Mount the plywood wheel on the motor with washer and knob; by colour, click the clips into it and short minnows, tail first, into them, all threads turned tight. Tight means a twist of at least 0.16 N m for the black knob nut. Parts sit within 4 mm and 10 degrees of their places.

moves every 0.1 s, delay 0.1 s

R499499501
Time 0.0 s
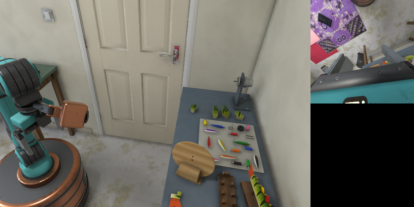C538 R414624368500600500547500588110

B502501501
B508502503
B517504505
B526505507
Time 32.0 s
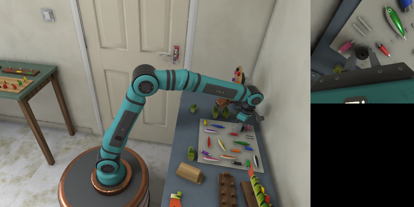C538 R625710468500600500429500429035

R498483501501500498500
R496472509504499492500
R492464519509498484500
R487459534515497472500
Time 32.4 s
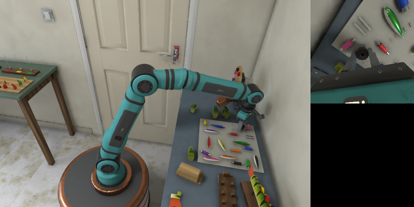C538 R624706469502600501430502429035

R482457548519496462500
R479456559521498455500
R477454564521500452500
R478456564520503453500
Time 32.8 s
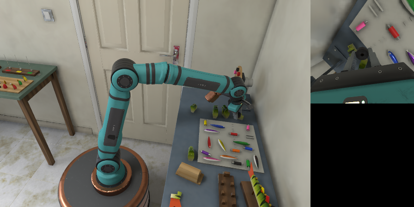C538 R620693483537591519440539430035

R480458563518506455500
R485464561515510457500
R491470561512515460500
R497477556509519465500
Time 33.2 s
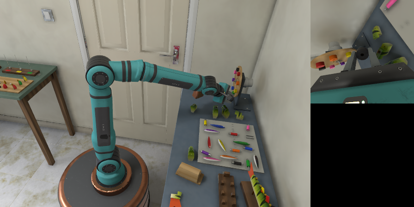C538 R614679505577555532468577445035

R501484551505521471500
R503487549503523475500
R505490548501526478500
R507492546500528480500
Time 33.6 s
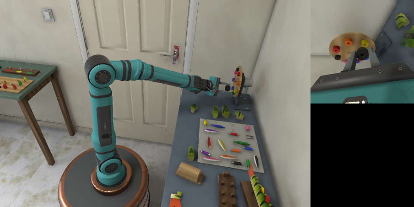C538 R615674522597521514487589457035

R511493539499526485500
R515495528498521489500
R517496515499513493500
R515497505
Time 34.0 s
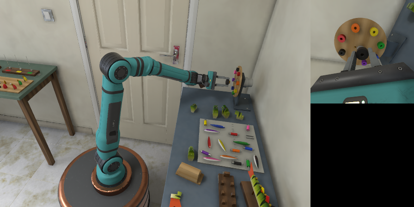C538 R618672535599503485491591459035

R509498501
hold
R501498500500500500500
hold
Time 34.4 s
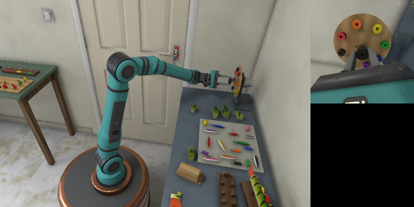C538 R622671537598500480492591459035

R499498499
hold
hold
hold
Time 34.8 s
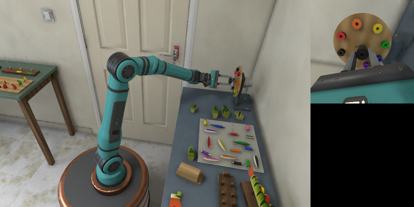C538 R623671537598500480492591459035

hold
hold
hold
hold
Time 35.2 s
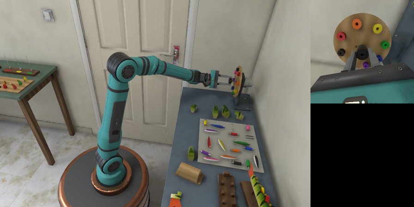C538 R623671537598500480492591459035

hold
hold
hold
hold
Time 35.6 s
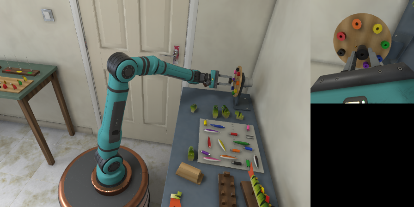C538 R623671537598500480492591459035

hold
hold
R500498499
R502498499
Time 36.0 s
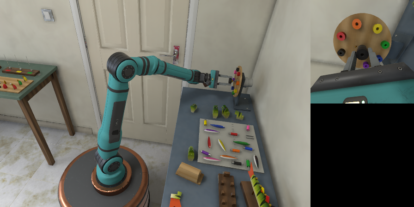C538 R623671537598500480492591459035

R504498498
R506498498
R506498497
R506498498
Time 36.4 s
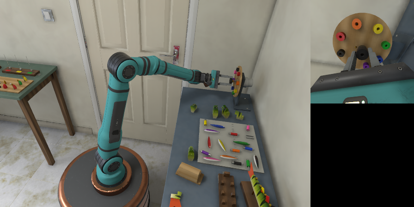C538 R624671537598500480492591459035

R506498498
R506498498
hold
hold
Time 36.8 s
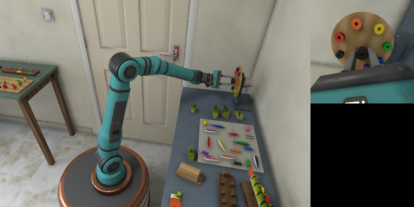C538 R626671536598500480492591459035

hold
hold
hold
hold
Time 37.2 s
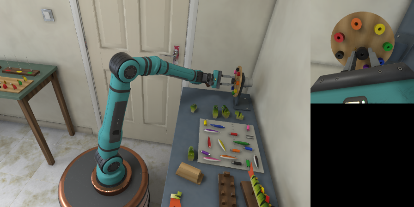C538 R627671536598500480492591459035

hold
hold
hold
hold
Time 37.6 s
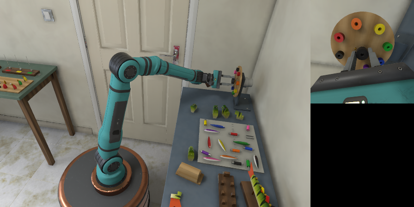C538 R627671536598500480492591459035

R500499499523500495500
R500499498546500490500
R500499498564500487500
R500499498567500486500
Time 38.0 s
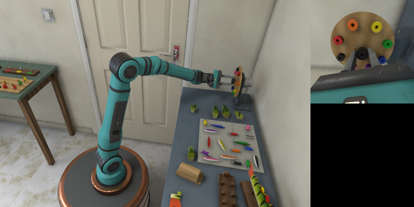C538 R627671536598500480496598478035

R500499498556500488500
R500499499542500491500
R500499499531500493500
R500499499526500495500
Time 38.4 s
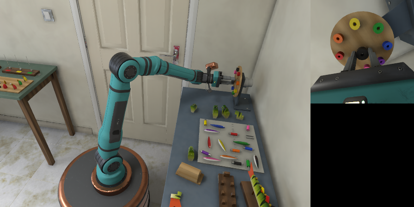C538 R627671536598500480509590543035

R500499498524500495500
R500499498524500495500
R500499498524500495500
R500499498524500495500
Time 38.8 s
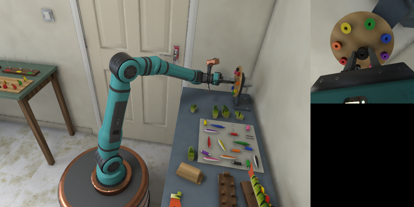C538 R627671536598500480514574566035

R500499498524500495500
R500499498524500495500
R500499498524500495500
R500499498525500495500
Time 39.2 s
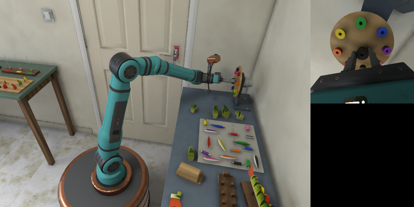C538 R627671536598500480517553583035

R500499499536500493500
R500499499550500490500
R500499499551500489500
R500499498542500491500
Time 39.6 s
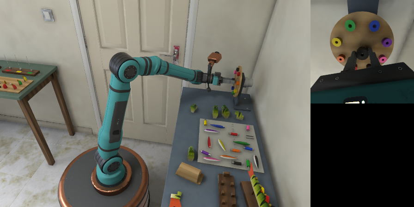C538 R627671536598500480520516597035

R500499498532500493500
R500499498527500495500
R500499498525500495500
R500499498524500495500
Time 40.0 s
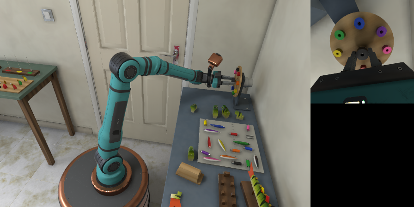C538 R627671536598500480519473594035

R500499499535500493500
R500499499550500490500
R500499499563500487500
R500499499568500486500
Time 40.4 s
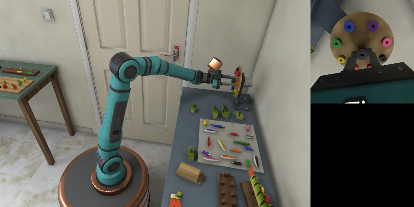C538 R627671536598500480516439577035

R500499498560500488500
R500499498546500491500
R500499498534500493500
R500499499527500494500
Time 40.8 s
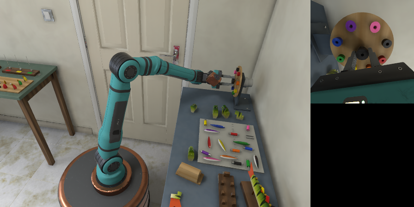C538 R627671536598500480504402521035

R500499499525500495500
R500499499524500495500
R500499499533500493500
R500499499548500490500
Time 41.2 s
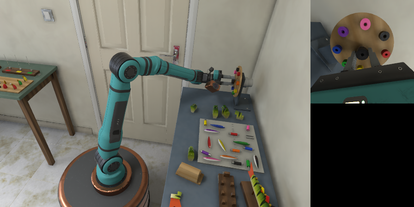C538 R627671536598500480498400491035

R500499499547500490500
R500499499533500493500
hold
hold
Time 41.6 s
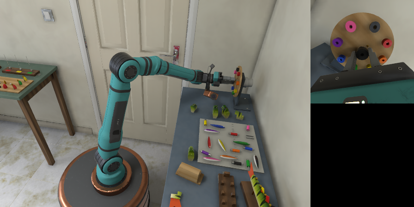C538 R627671536598500480489416447035

hold
hold
R500499499500500500510
R500499499500500500509
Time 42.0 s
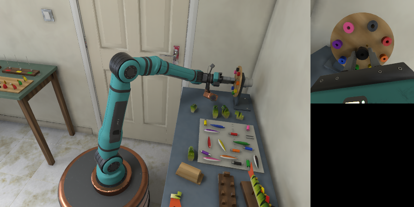C538 R627671536598500480488418443035

hold
hold
R498498499495500501500
R499498499475500505500
